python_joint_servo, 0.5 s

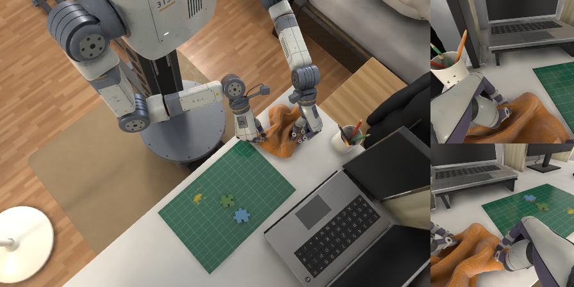R joints 8 3 -64 94 -39 -83 126, 424 69 38, 42 38 -82, 66 -75 -1, 0, tips 17 35 124, 17 52 126, 6 45 63, -10 42 56, -22 41 51. L joints 3 31 -26 99 30 -40 45, 511 158 33, 6 -53 -85, -99 -13 1, 0, tips 17 -36 124, 17 -51 126, 6 -44 64, -9 -41 57, -21 -40 52. Torso joints 729. Base. Camera 581 -300 1092, -23 21 -95, 66 75 1
right.servo_j([0.132, 0.052, -1.122, 1.646, -0.685, -1.443, 2.206])
right.gripper.move(0.000)
right.move_thumb(0.017, 0.035, 0.124)
right.move_index(0.017, 0.052, 0.126)
right.move_middle(0.006, 0.045, 0.063)
right.move_ring(-0.010, 0.042, 0.056)
right.move_little(-0.022, 0.041, 0.051)
left.servo_j([0.051, 0.542, -0.452, 1.724, 0.528, -0.703, 0.779])
left.gripper.move(0.000)
left.move_thumb(0.017, -0.036, 0.124)
left.move_index(0.017, -0.051, 0.126)
left.move_middle(0.006, -0.044, 0.064)
left.move_ring(-0.009, -0.041, 0.057)
left.move_little(-0.021, -0.040, 0.052)
torso.move(0.729)
base.move(0.000, 0.000, 0.000)

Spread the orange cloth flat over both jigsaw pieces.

right.servo_j([0.191, 0.372, -1.086, 2.143, -0.293, -1.434, 1.818])
right.move_thumb(0.022, 0.078, 0.100)
right.move_index(0.027, 0.009, 0.096)
right.move_ring(-0.010, 0.043, 0.056)
right.move_little(-0.021, 0.041, 0.051)
left.servo_j([-0.065, 0.466, -0.381, 2.089, 0.285, -1.061, 1.020])
left.move_thumb(0.021, -0.078, 0.100)
left.move_index(0.027, -0.008, 0.095)
left.move_middle(0.006, -0.045, 0.063)
left.move_ring(-0.010, -0.043, 0.056)
left.move_little(-0.022, -0.042, 0.051)
